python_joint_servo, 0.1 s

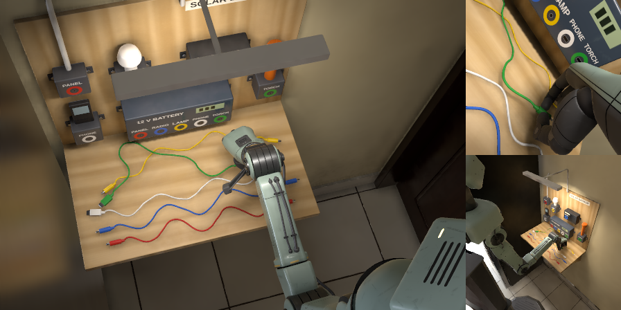R joints 23 8 97 -3 -71 -16, 582 -219 928, -10 -19 -98, 98 -20 -6, 0, tips 22 42 129, 25 67 131, 8 54 75, -14 51 67. Torso joints 789. Base. Camera 134 317 2405, 29 -32 -90, -64 -76 7
arm.servo_j([0.399, 0.147, 1.701, -0.057, -1.234, -0.276])
arm.gripper.move(0.000)
arm.move_thumb(0.022, 0.042, 0.129)
arm.move_index(0.025, 0.067, 0.131)
arm.move_middle(0.008, 0.054, 0.075)
arm.move_ring(-0.014, 0.051, 0.067)
torso.move(0.789)
base.move(0.000, 0.000, 0.000)

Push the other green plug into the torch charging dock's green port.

arm.servo_j([0.468, 0.164, 1.676, 0.119, -1.235, -0.536])
arm.move_thumb(0.023, 0.052, 0.124)
arm.move_index(0.026, 0.057, 0.125)
